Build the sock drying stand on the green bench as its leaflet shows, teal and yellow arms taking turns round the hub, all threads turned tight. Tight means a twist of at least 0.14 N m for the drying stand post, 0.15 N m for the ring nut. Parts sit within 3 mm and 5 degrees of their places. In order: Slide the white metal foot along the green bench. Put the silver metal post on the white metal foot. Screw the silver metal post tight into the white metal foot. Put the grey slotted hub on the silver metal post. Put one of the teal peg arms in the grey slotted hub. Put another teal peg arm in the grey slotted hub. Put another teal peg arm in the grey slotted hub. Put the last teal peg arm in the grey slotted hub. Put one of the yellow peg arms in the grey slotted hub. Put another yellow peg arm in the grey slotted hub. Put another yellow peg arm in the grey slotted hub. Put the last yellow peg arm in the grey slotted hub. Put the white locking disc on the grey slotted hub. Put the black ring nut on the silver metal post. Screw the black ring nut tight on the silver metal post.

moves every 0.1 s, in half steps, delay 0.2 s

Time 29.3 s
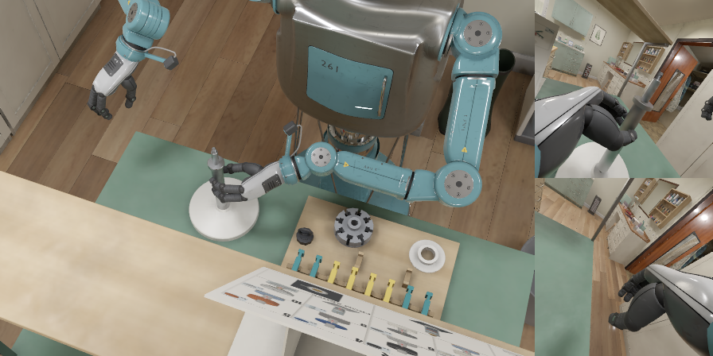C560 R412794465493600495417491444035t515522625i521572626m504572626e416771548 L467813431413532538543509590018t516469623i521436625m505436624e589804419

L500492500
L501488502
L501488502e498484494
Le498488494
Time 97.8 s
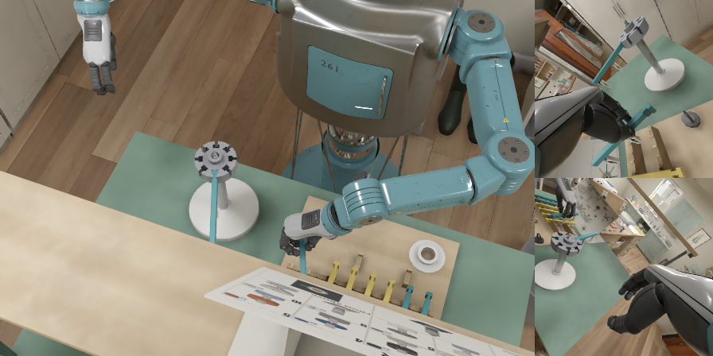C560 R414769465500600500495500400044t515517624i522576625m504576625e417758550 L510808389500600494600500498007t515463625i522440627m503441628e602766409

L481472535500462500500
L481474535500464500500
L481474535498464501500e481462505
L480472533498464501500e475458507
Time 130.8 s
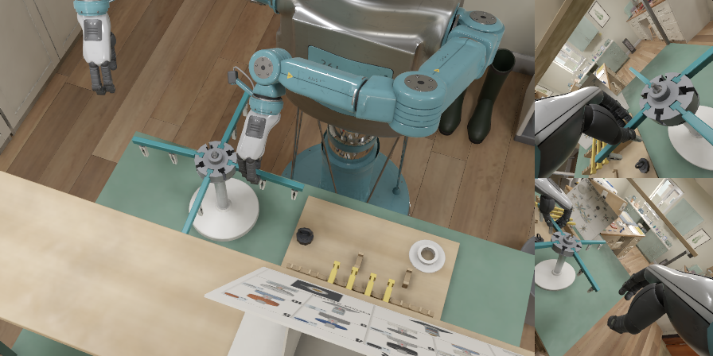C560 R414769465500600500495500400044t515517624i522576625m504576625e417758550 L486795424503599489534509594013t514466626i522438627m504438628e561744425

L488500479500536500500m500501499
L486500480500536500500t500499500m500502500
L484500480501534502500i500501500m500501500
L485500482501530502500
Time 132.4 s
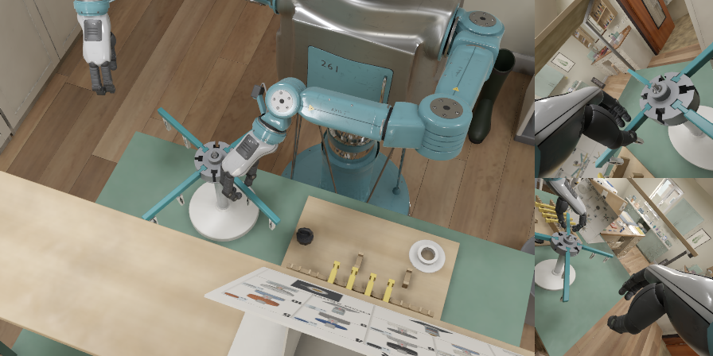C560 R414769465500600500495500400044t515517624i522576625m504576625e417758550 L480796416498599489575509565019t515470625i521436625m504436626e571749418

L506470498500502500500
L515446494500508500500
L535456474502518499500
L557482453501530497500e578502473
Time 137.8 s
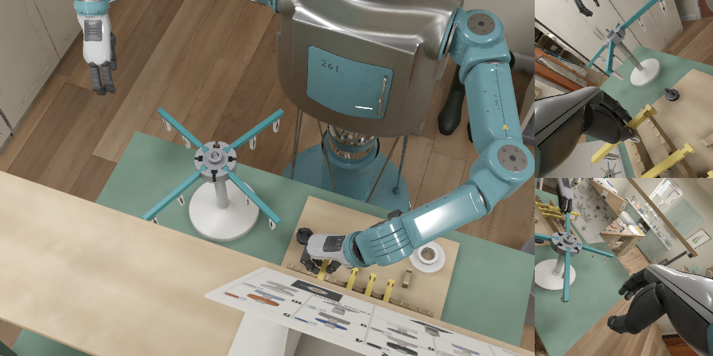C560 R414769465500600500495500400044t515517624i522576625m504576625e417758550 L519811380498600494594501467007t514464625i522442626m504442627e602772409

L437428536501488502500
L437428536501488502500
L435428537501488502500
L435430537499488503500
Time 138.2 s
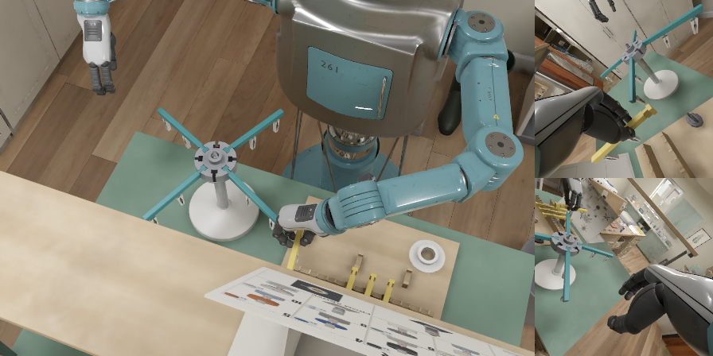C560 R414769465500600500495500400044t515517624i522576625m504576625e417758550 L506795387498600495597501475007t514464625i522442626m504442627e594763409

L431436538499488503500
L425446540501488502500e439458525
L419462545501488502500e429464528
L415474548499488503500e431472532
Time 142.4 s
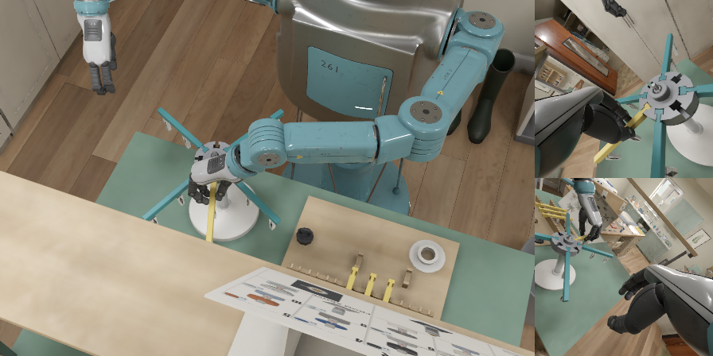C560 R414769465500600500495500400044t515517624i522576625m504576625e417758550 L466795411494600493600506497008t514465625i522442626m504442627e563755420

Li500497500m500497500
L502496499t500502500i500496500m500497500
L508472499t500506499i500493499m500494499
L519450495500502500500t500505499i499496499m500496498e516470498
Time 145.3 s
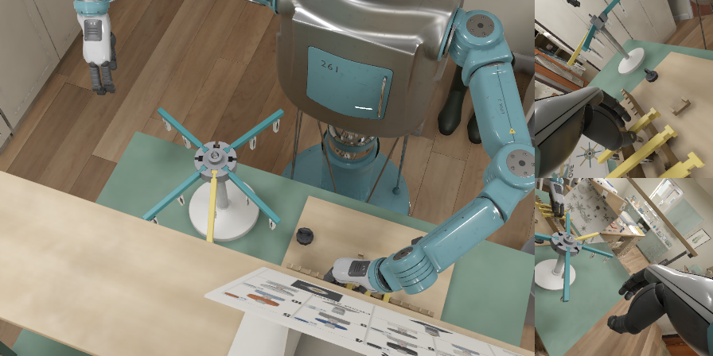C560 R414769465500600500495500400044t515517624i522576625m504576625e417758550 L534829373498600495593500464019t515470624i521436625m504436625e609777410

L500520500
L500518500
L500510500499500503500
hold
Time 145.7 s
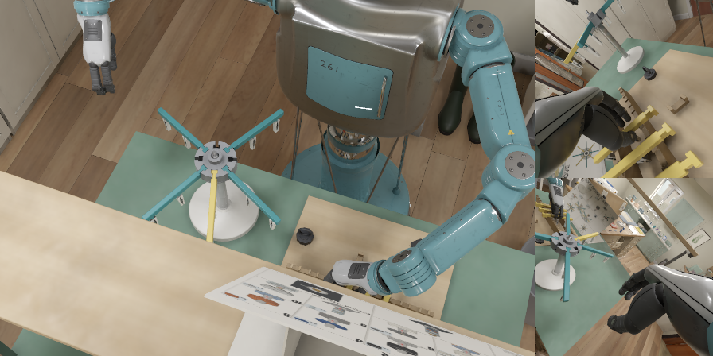C560 R414769465500600500495500400044t515517624i522576625m504576625e417758550 L534832373499600495593500464019t515470624i521436625m504436625e609779410

L500500500500500500500
L500500500
Lt501493500i500505500m500505500
Lt501494501
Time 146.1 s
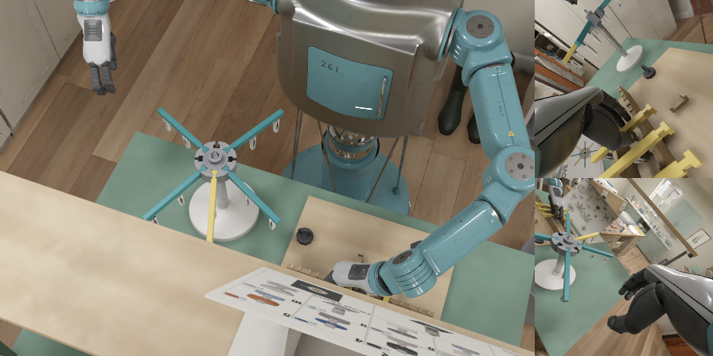C560 R414769465500600500495500400044t515517624i522576625m504576625e417758550 L534833373498600495594500465019t515470624i521436625m504436625e609779410

Lt501494501m500505501
Lt501494500i500505500m500505500
Lt501490498m500505500
Lt501487497i500505500m500505500
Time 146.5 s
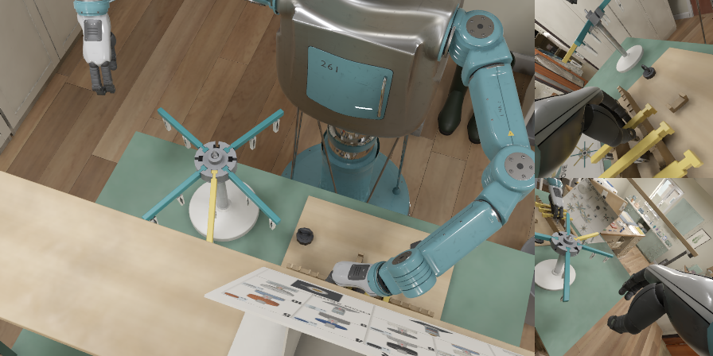C560 R414769465500600500495500400044t515517624i522576625m504576625e417758550 L534833373498600495593500464010t515466625i521440626m504440626e609779410

Lt501485496m500506499
Lt500484495
Li500507498
Lt499485495
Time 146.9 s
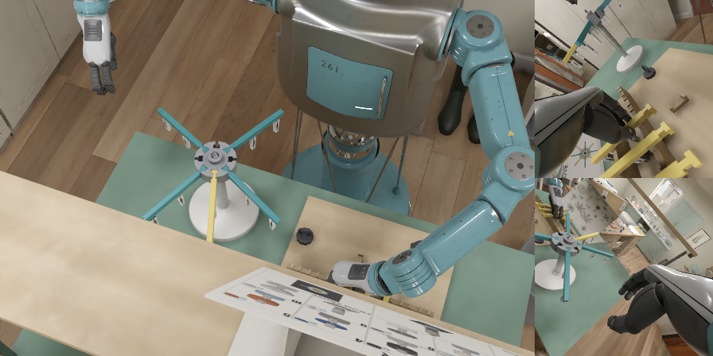C560 R414769465500600500495500400044t515517624i522576625m504576625e417758550 L534833373498600495593500464007t516463625i522441627m504441628e609779410

hold
hold
L500470500
L498436501
L494416507500494500500
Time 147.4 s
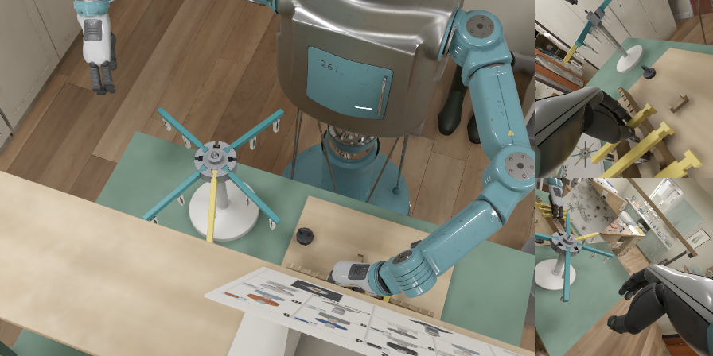C560 R414769465500600500495500400044t515517624i522576625m504576625e417758550 L534833373498600495593500464007t515463625i522441627m503441628e609779410

L488418515500486500500e515456499
L479434525499476503500e524460502
L472454534499468503500
L470468539500464500500
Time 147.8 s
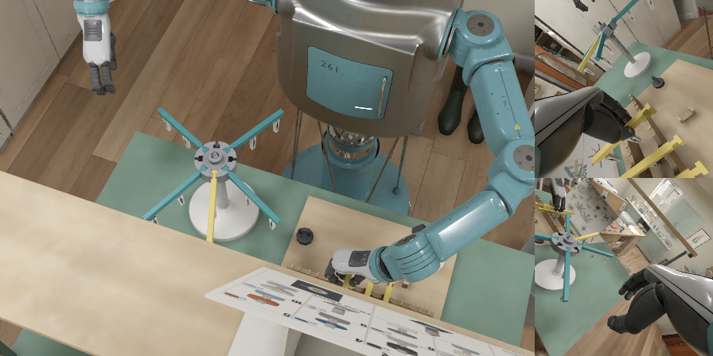C560 R414769465500600500495500400044t515517624i522576625m504576625e417758550 L532815375498600494596500471007t515463625i522441627m503441628e613770410

L470472539500464500500
L467472538499464503500
L468474540500464504500
L468474540499464503500
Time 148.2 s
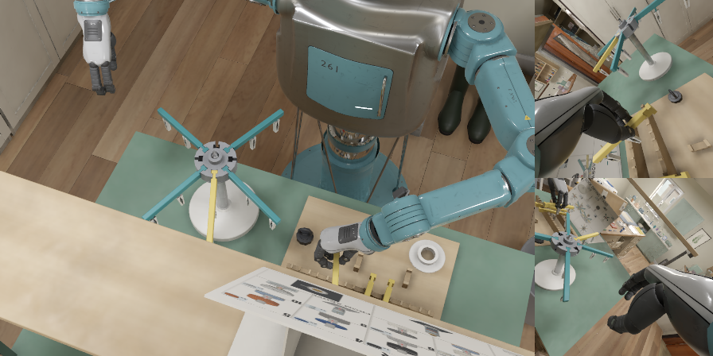C560 R414769465500600500495500400044t515517624i522576625m504576625e417758550 L526809383499600493600500493007t515463625i522441627m503441628e615766410

L470474539499464503500e485460501
L470472539501462502500
L468472540501462502500
L468474540499464503500
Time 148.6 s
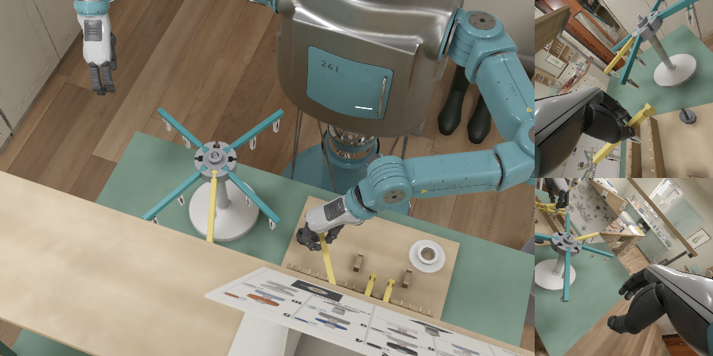C560 R414769465500600500495500400044t515517624i522576625m504576625e417758550 L520804391499600492598502520007t515463625i522441627m503441628e615758411

L467474538499464503500
L467472538499464503500
L468472540499464503500
L470472539498462501500
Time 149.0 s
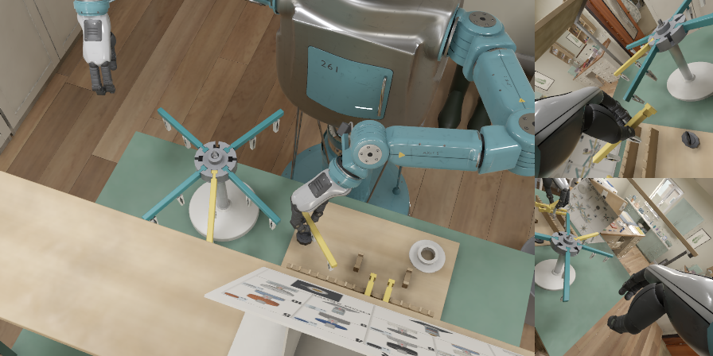C560 R414769465500600500495500400044t515517624i522576625m504576625e417758550 L513798399500600491589504546007t515463625i522441627m503441628e608751411

L470474539498462501500e437458515
L467472538499464503500
L467472538499464503500
L470474539501464502500
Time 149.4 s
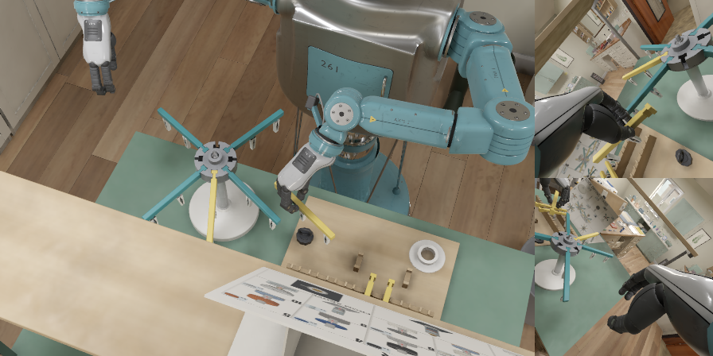C560 R414769465500600500495500400044t515517624i522576625m504576625e417758550 L506792407502600490573505568007t515463625i522441627m503441628e596744413

L470474539500464500500
L467474538498464501500
L468474540498464501500
L468472540499464503500
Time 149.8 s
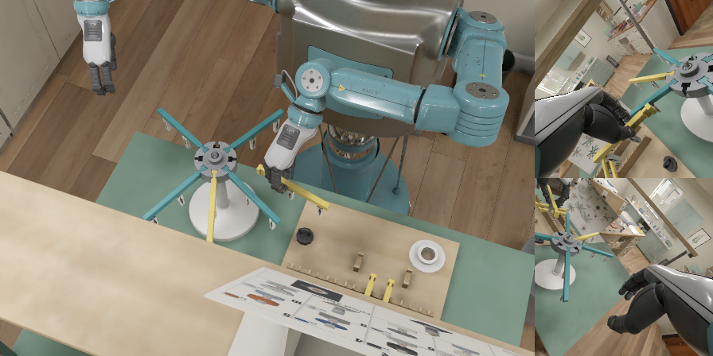C560 R414769465500600500495500400044t515517624i522576625m504576625e417758550 L500786416503600491552506585007t515463625i522441627m503441628e581737418

L469472537499464503500
L469474537498464501500e435476554
L469478537498466501500e435482556
L474500533498472501500
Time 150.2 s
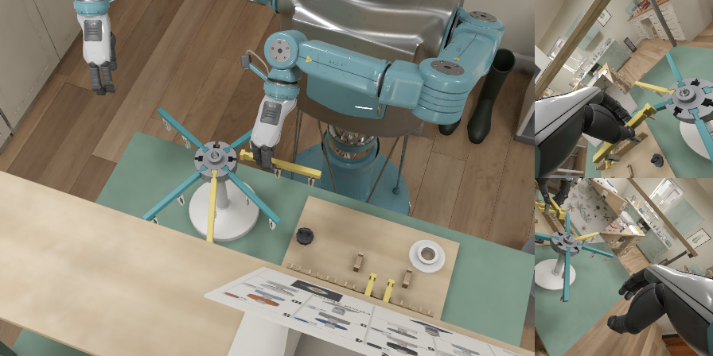C560 R414769465500600500495500400044t515517624i522576625m504576625e417758550 L493780424504599491527508596007t515463625i522441627m503441628e567733427

L483526523498480501500
L491546510500488500500
L496550501
L500532500
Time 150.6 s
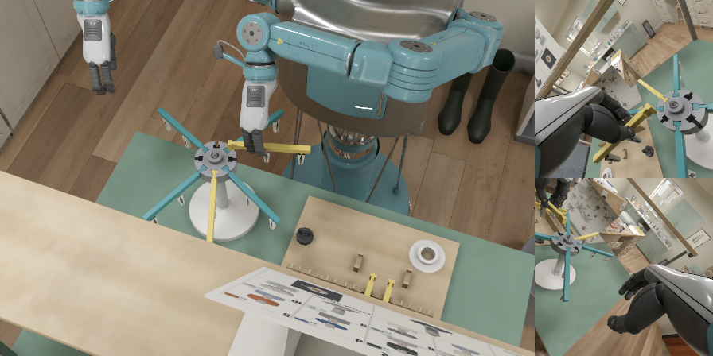C560 R414769466500600500495500400044t515517624i522576625m504576625e417758550 L488780431506599491507509599007t515463625i522441627m503441628e556732436

hold
hold
L500500500
L500502500
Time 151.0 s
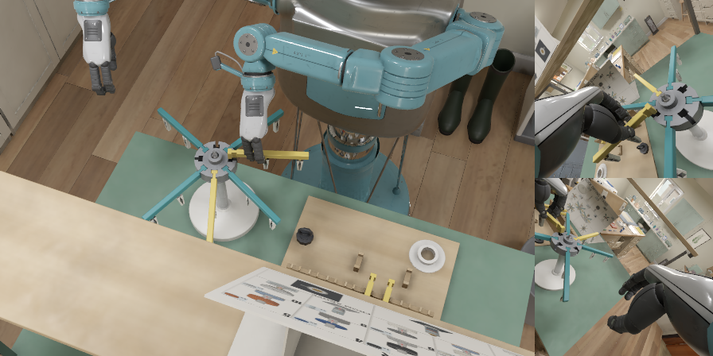C560 R414769465500600500495500400044t515517624i522576625m504576625e417758550 L487787431506599491505509600007t515463625i522441627m503441628e554735435

L498508501497500499500
L499514503496498495500
L499516503
L500516500
hold
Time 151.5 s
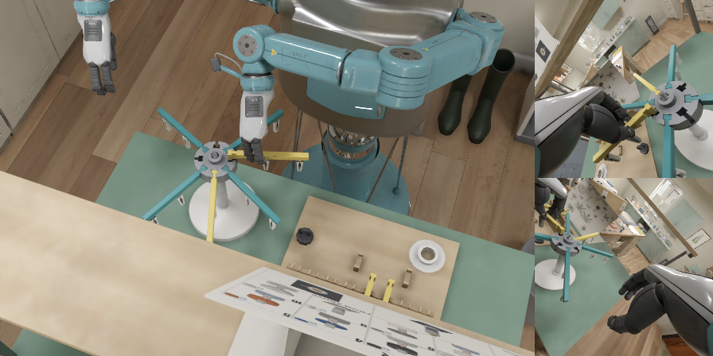C560 R414769465500600500495500400044t515517624i522576625m504576625e417758550 L487789431508599490504510599007t515463625i522441627m503441628e552736436

L500502500
hold
hold
hold
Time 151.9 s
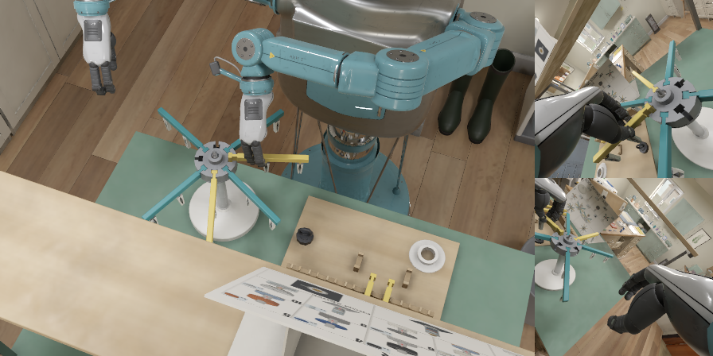C560 R414769465500600500495500400044t515517624i522576625m504576625e417758550 L487791431508599489504510599007t515463625i522441627m503441628e552737435

L500510500
L500518500
L500522500
L500520500
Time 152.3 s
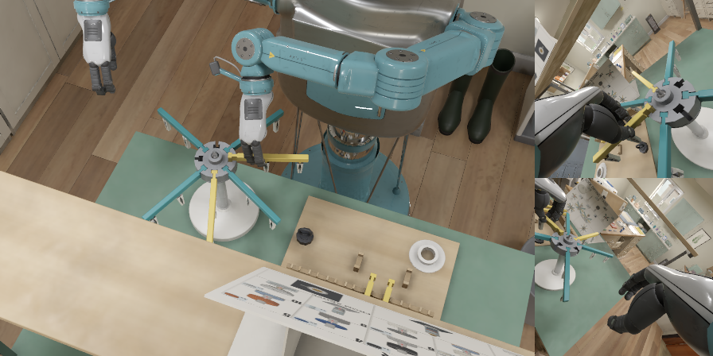C560 R414769465500600500495500400044t515517624i522576625m504576625e417758550 L487791431508599489504510599007t515463625i522441627m503441628e552737435

L500514500
hold
hold
hold
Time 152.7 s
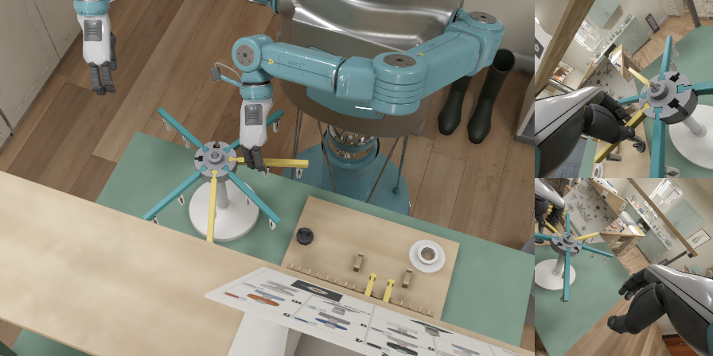C560 R414769465500600500495500400044t515517624i522576625m504576625e417758550 L487795431508599489504510599007t515463625i522441627m503441628e551739435

L499500492499510498500t499499500i500504499m500504499
L498500484499522498500t500501500i500501500m500501500e521512475
L498500477500532500500i500499500m500499500
L497502474500536500500t500500499i500497500m500498500
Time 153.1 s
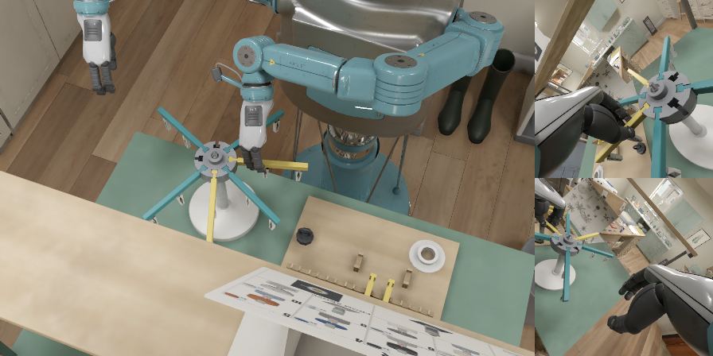C560 R414769466500600500495500400044t515517624i522576625m504576625e417758550 L487795430508599489509511599008t514464626i522441627m503441628e552739434

L494500472500538500500t500501500i500497500m500497500e537520463
L492500473500538500500t500502500i500497500m500497500e537526463
L490500474500538500500t501507499i499494499m501494498
L488500474500538500500t501505499i499497499m501497498
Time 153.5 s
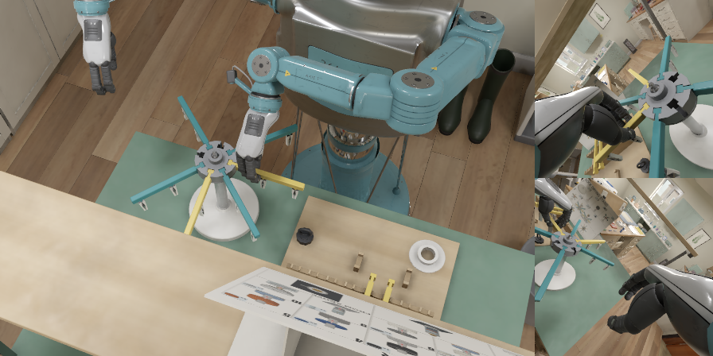C560 R414769466500600500495500400044t515517624i522576625m504576625e417758550 L486795425505599487535510593012t514466625i522438627m503438629e559743427

L487500475501540502500t501503499i499499499m501499498
L487500477501540502500m500501499
L485500478500538500500t500499500
L482500479500538500500i500501500m500501499
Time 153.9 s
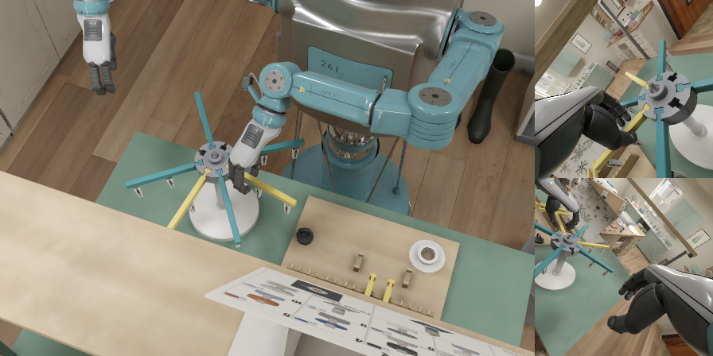C560 R414769466500600500495500400044t515517624i522576625m504576625e417758550 L483796419501599486560511579021t515471624i521435626m504435626e566746421

L480500480500538500500
L480500482501538502500t500499500
L479500484501538502500
L477500485500538500500e509510495
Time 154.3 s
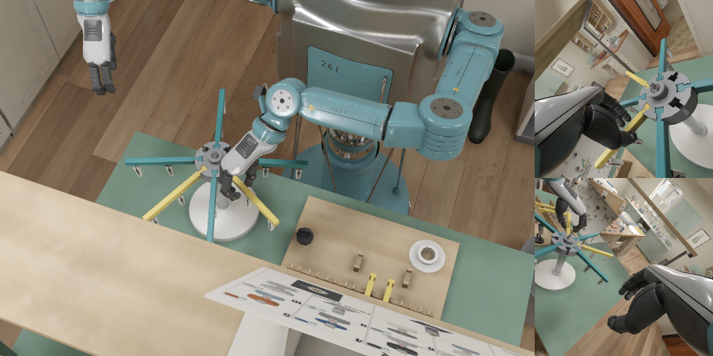C560 R414769465500600500495500400044t515517624i522576625m504576625e417758550 L479795415497599486580510559019t515471625i521436626m504436625e571749418

L474500486500538500500
L474500488500538500500
L475502490500538500500
L474500493500538500500
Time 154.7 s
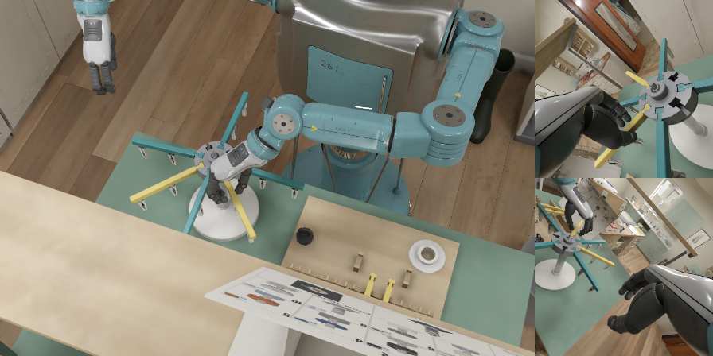C560 R414769465500600500495500400044t515517624i522576625m504576625e417758550 L474795412493599488593510534019t515470625i521436626m504436625e572752416

L473500495501540502500
L473500497500538500500
L476500498500534500500
L480500499500528500500
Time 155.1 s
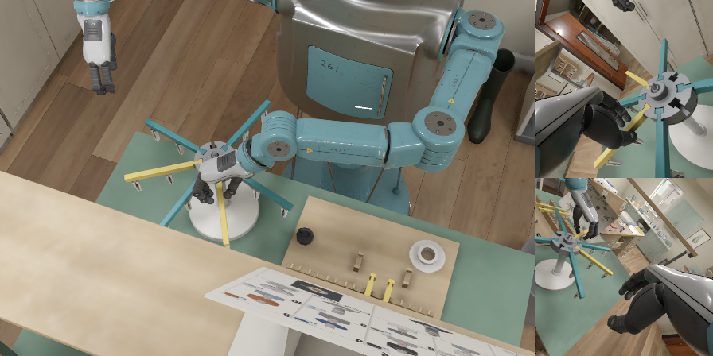C560 R414769465500600500495500400044t515517624i522576625m504576625e417758550 L467796411490599491599510503019t515470625i521436626m504436625e567759417

L489502500498516501500
L496500500498506501500
hold
hold
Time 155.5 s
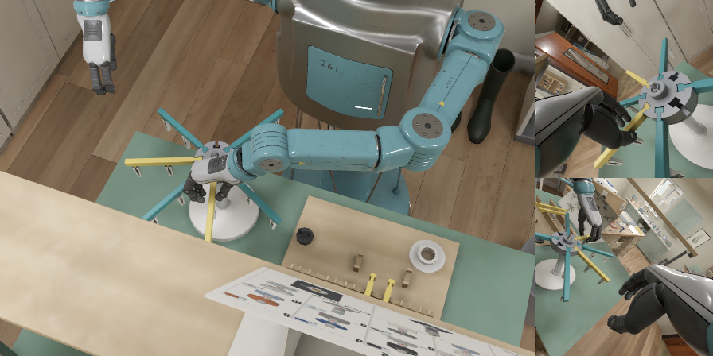C560 R414769465500600500495500400044t515517624i522576625m504576625e417758550 L465796411489599492599510490019t515470625i521436626m504436625e564761419

L508472499
L520448497
L549456482499504498500
L574482464501506497500e564490472
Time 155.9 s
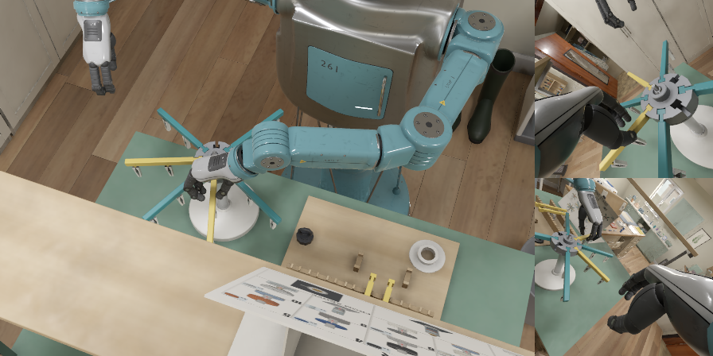C560 R414769465500600500495500400044t515517624i522576625m504576625e417758550 L466792411489599492599511490019t515470625i521436626m504436625e564760419

L589496452501508497500
L591502452500508496500
L590510454502508495500
L590516454502508495500
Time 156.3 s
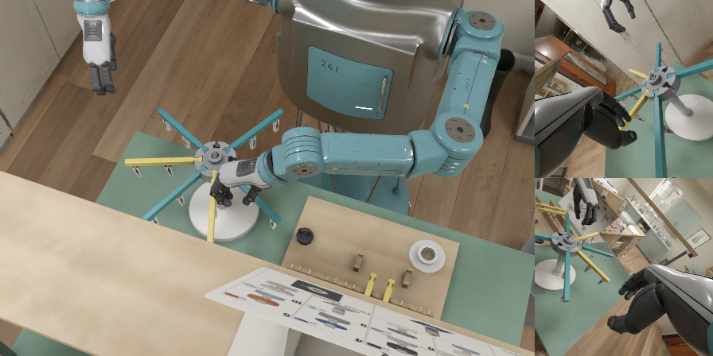C560 R414769465500600500495500400044t515517624i522576625m504576625e417758550 L481788403490599492598509485019t515470625i521436626m504436625e576758414

L588526455500508496500
L585534454500508496500e560522490
L582544457502508495500e557524494
L578550458500508496500e554528497
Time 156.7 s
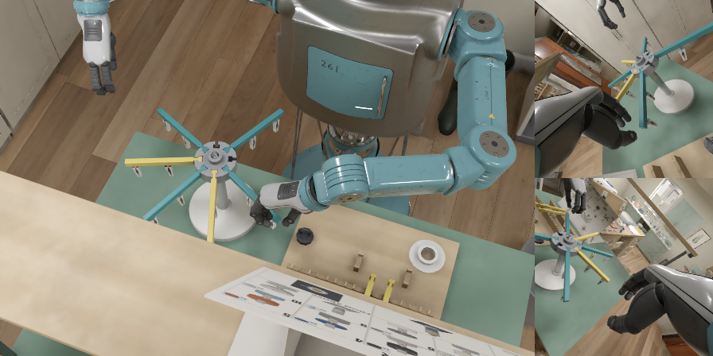C560 R414769465500600500495500400044t515517624i522576625m504576625e417758550 L503793392492599494598506479019t515470625i521436626m504436625e594764409

L577554459500508496500e551528500
L575554462500508496500
L575556462500508496500
L575556460500508496500
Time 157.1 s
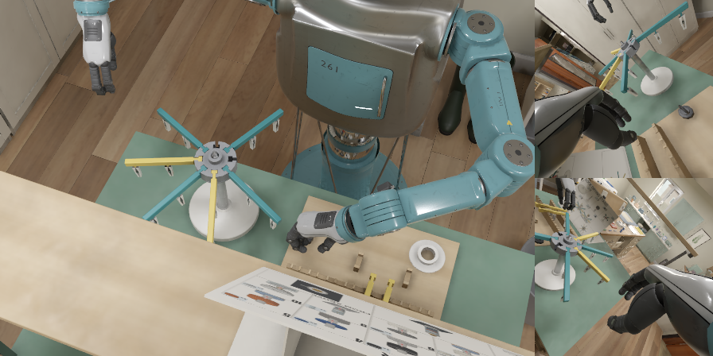C560 R414769465500600500495500400044t515517624i522576625m504576625e417758550 L517803384494600494596504474019t515470625i521436626m504436625e603768409

L577556459500508496500
L575554462500508496500
L564556466501506497500
L550558473501506497500
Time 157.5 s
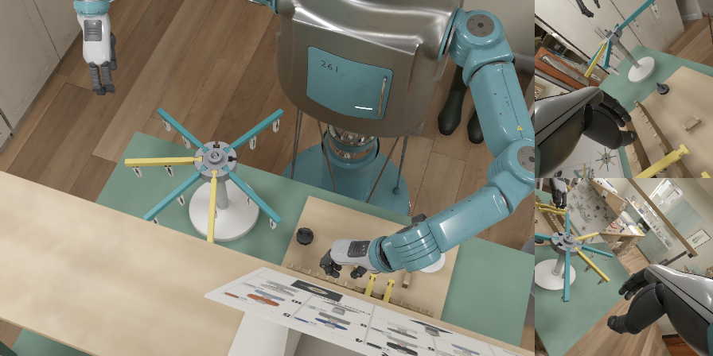C560 R414769465500600500495500400044t515517624i522576625m504576625e417758550 L534815375497600495595501468019t515470625i521436626m504436625e611774410

L532556482
L514548491e501512502
L503528497
L499508498
